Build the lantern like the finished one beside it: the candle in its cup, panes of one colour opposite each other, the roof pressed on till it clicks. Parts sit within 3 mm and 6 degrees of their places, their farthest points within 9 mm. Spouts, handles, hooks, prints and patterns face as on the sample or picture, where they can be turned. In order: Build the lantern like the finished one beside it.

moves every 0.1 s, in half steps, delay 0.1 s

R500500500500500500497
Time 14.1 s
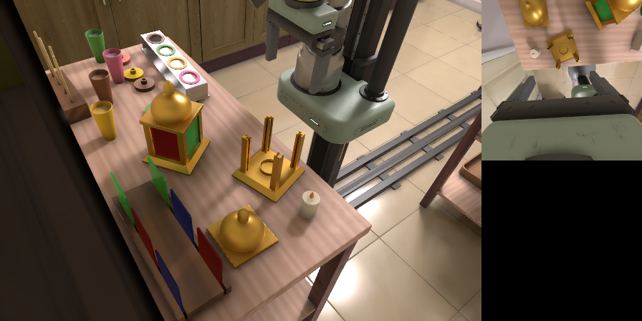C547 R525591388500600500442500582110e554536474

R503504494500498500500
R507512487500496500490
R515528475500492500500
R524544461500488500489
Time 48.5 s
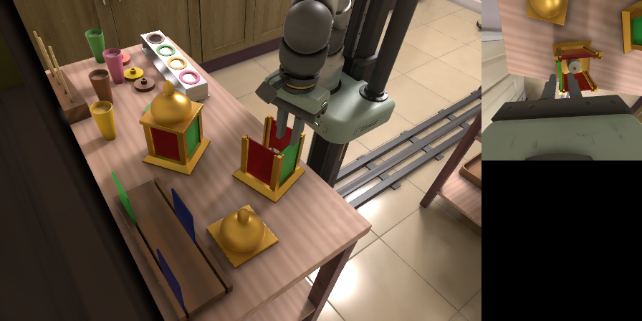C547 R523622380498600498422500563033e550540463

R399508466491510508500
R400508468490510510509
R398510467490510510500
R399510466490510510509
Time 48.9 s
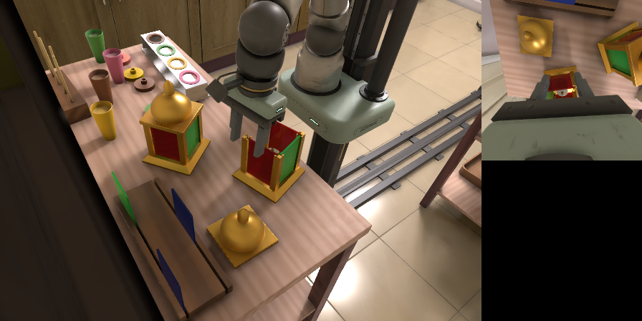C547 R501624373491599491428500569051e543545456

R399510466490512510500
R400508468490512510509
R400508468490510510500
R399508469491510511509
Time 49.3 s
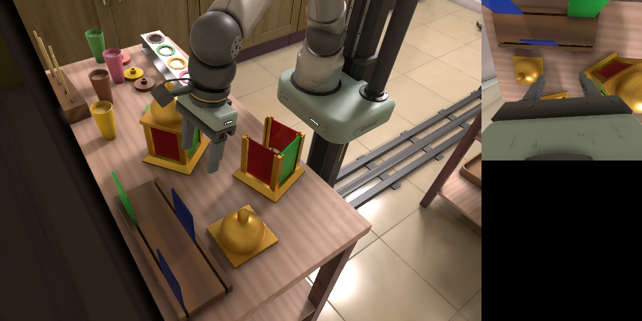C547 R478626365484598485434500575069e534552448

R399508466491510511500
R405510469491510511507
R414508474491510511500
R433504478494508508500
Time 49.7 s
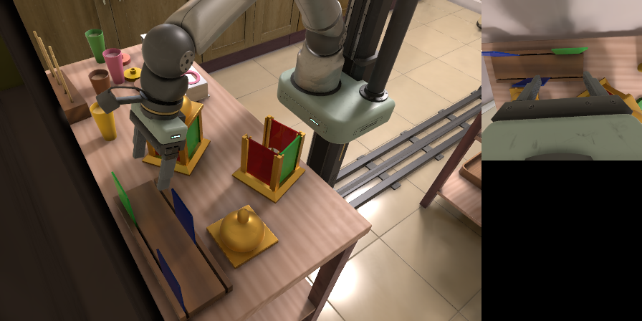C547 R457628359475595481440500580085e524563441

R455504485497504506500
R476502492
R493500498499500501500
R500500500499500501503
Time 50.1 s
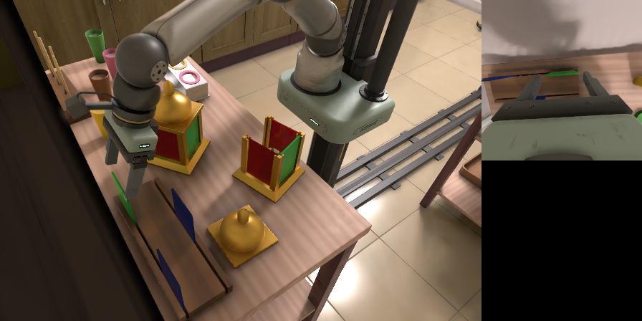C547 R448628356471594480442500582085e521567439

hold
hold
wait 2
R497506497
R493516496
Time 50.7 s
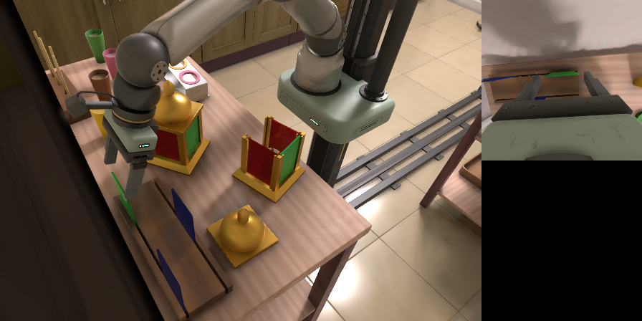C547 R448628356471593479442500582088e521567438

R493520496
R494518497
R497510497
hold
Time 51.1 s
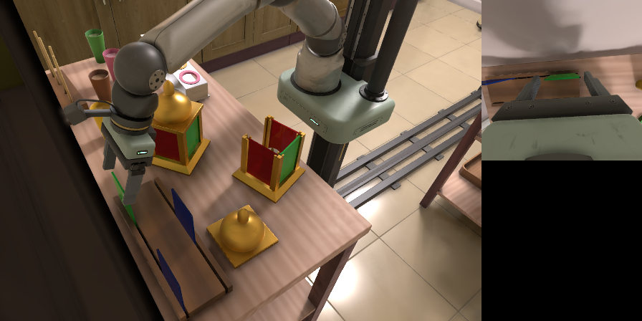C547 R447632355471593479442500582088e520569437

hold
R500500500500500500482
hold
hold
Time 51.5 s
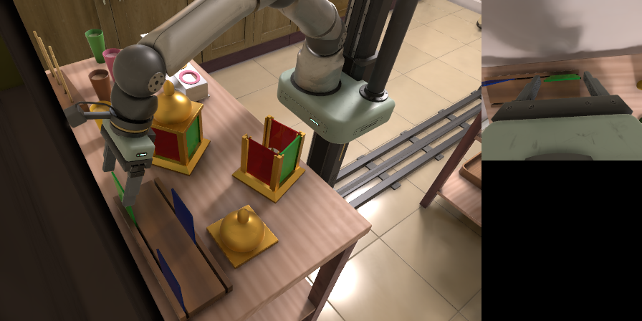C547 R447632355471593479442500582075e520569437

hold
hold
R500500500500500500493
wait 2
R500488500
R501472501
R513450507500504500500
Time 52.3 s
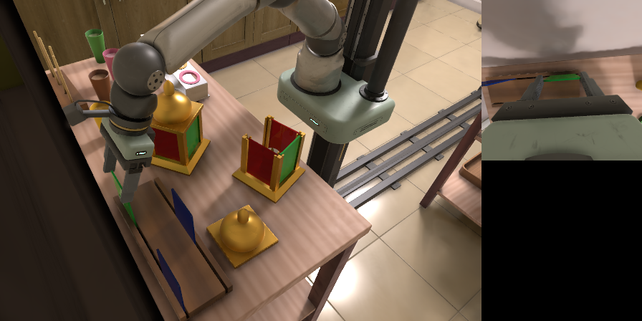C547 R447630355471593479442500582075e520569438

R525432515500508500500
R539422524500510500500
R547418530500514500500
R554418534500518500500
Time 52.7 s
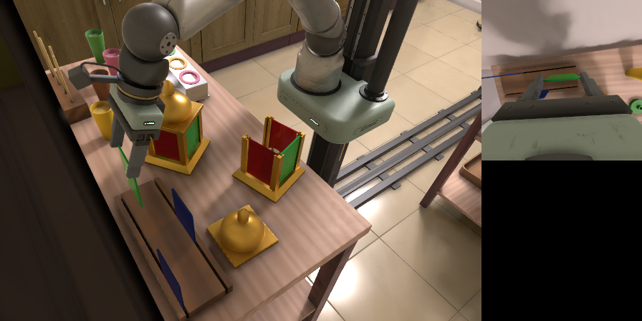C547 R454613360469593481449500586075e527559443

R560424534501520499500
R567438541501530499500
R575454547500540500500
R578474550500546500500
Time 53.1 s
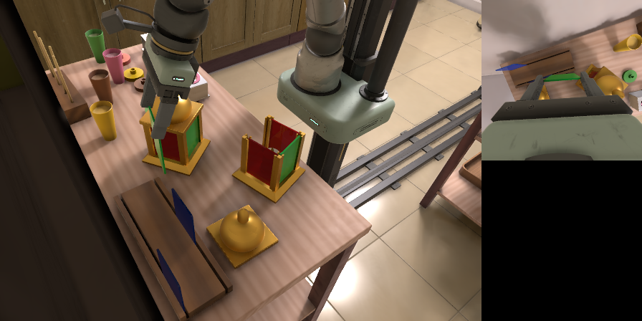C547 R469599369466593488470501595075e540549450

R578492550501550499500
R575500547501552499500
R578500547501552499500
R579500549500552500500
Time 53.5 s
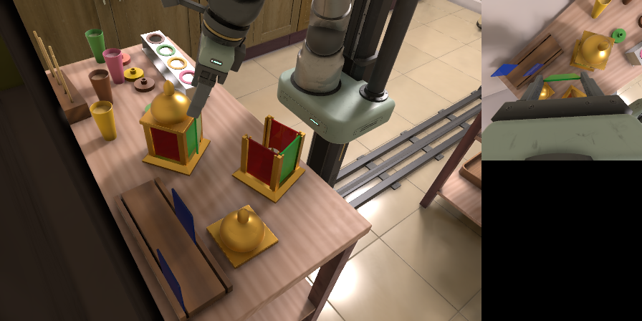C547 R487598379464593502508501600075e551542457

R578500550501552501500
R578500547501550499500
R577502546501550499500
R567502541501544499500
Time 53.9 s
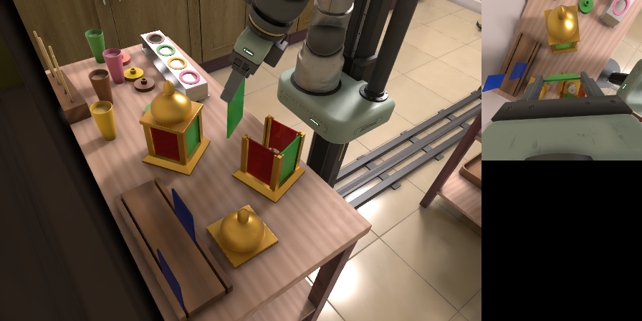C547 R504598390468593516546500589075e558539464

R556504533500536500500
R533512521500522500500
R515518507500510500500
R504514502
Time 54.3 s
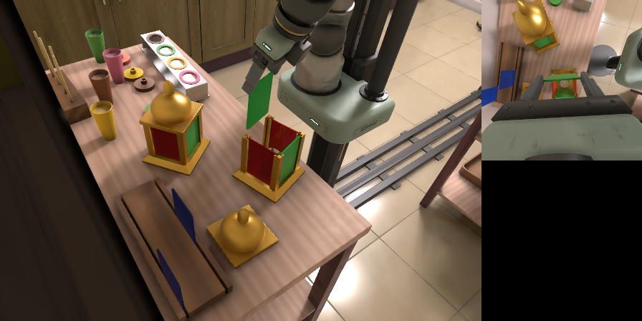C547 R512600395471593522561501579075e560537467

hold
hold
hold
R500508500500500497500
R500516500
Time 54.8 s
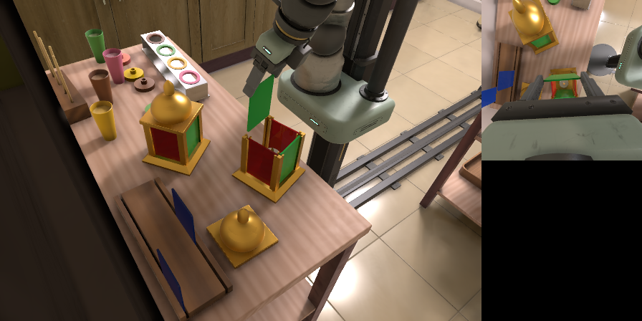C547 R512601395471593522561500579075e560537467

R500522500499500499500
R500524500
R500530500
R500542500
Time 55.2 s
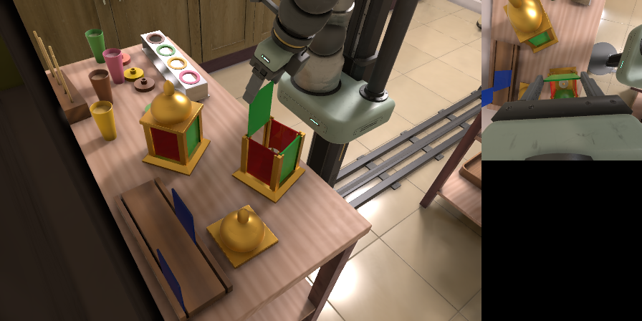C547 R512606395472594521561500579075e560538466

R500556500
R500566500
R500564500
R500554500
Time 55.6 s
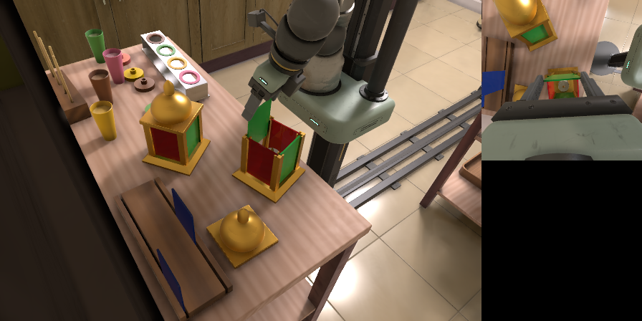C547 R512619395472594522561500579075e560539463

R500538500
R500522500e506504489
R500510500
hold
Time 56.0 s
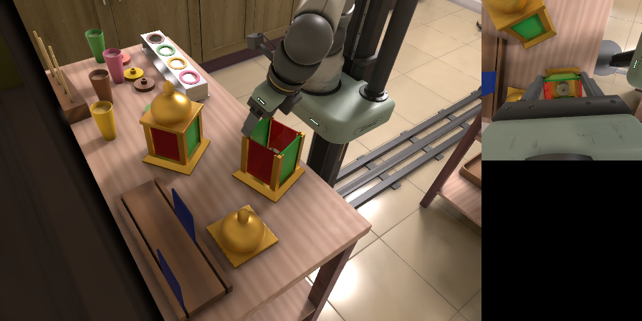C547 R512626395472594521561500579075e561540461

R500500500
R500500500
R500500500500500500513
hold
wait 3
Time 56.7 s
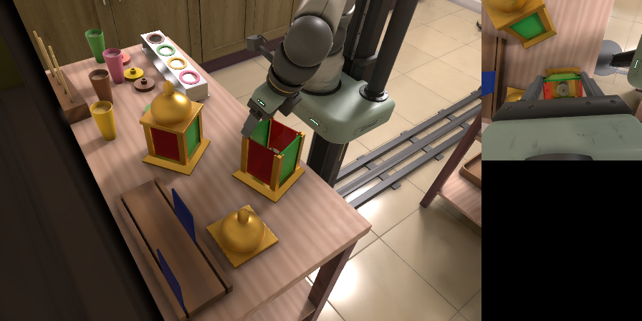C547 R512627395472594521561500579088e561540461

hold
R500498500
R500488500
R500478494499498499495
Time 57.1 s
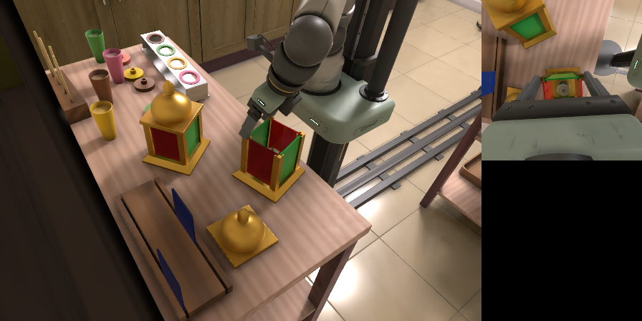C547 R512625395472594521561500579088e561540461

R496474476497486497500
R493478455496474493490
R490490435495464489500
R487502422492456486493
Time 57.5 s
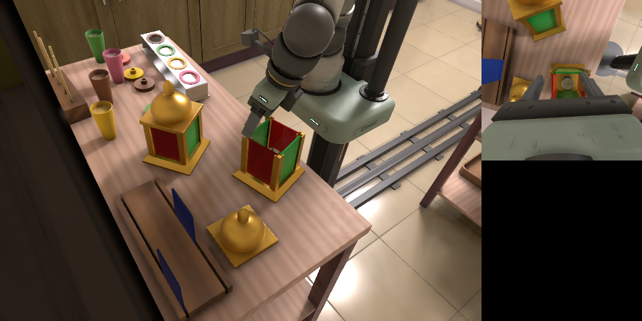C547 R511621386474596514546500589074e559541459

R487508416493452484500
R488508418495450483492
R489510419496450484500
R489514419498452483492
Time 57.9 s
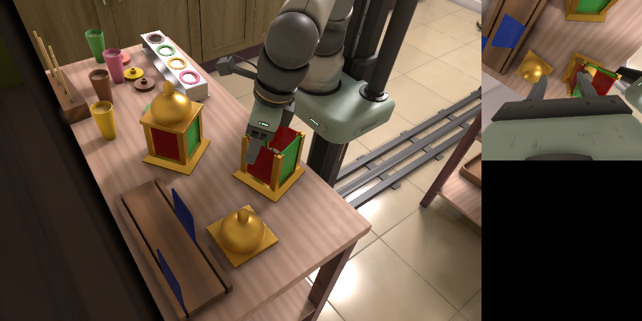C547 R508623368484599502510500599059e552547448

R489524419499452482500
R489536425500454483496
R492540436502460487500
R494540448502468490500
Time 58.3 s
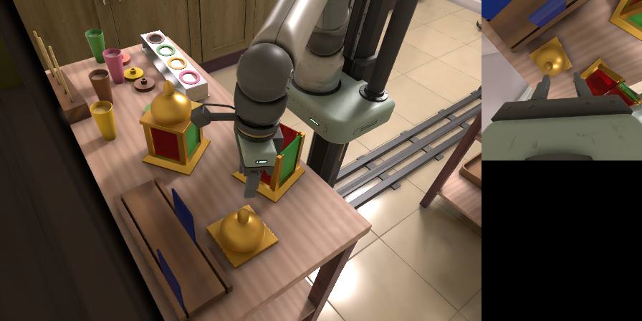C547 R506630351496600500476499597047e542560435

R495530466500480492500
R498518480500488494500
hold
R500504497500498500497
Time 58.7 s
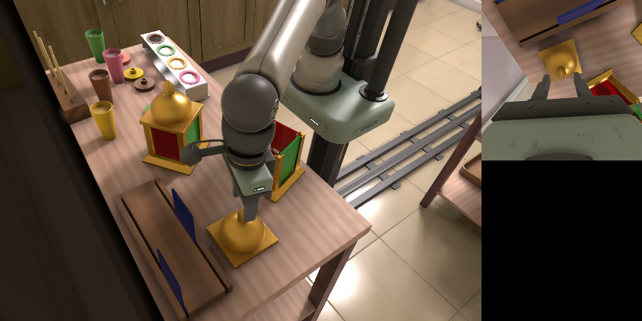C547 R505634346501600500465500594047e539567429

R500500500499500501497
hold
hold
hold
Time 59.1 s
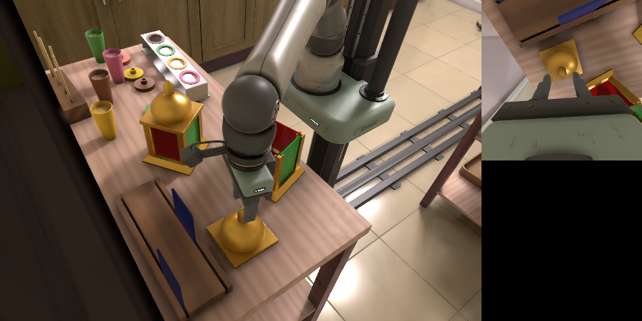C547 R505634346500600500465500594044e539566430

R500508500
R500518500
R500530500
R500536500
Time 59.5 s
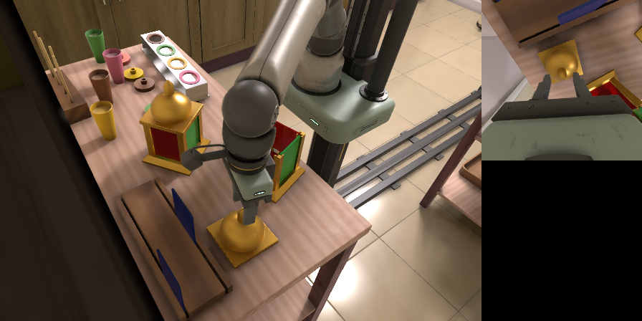C547 R505638346500600500465500594044e539567429

R500530500
R500522500
hold
hold
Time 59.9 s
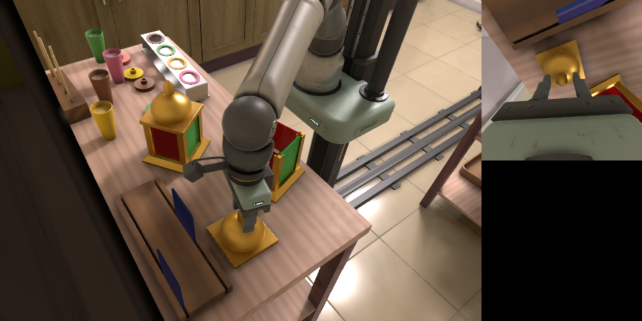C547 R505643346500600500465500594044e539568429

R500500500500500500460
R500500500500500500460
R500500500500500500470
hold
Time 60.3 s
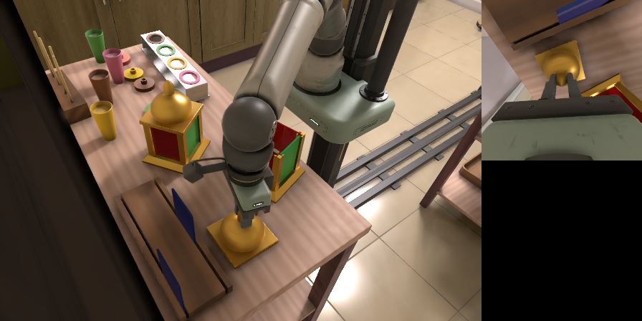C547 R505643346500600500465500594021e539568429

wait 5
R500488500
R501470501
R503444509500498500500
R507422519
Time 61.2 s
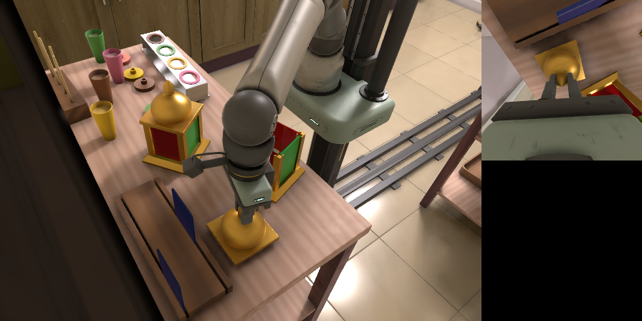C547 R506637346500600500465500594021e539566430

R511406529500498500500
R513402534500496500500
R516404543500494500500
R518412554501492499500
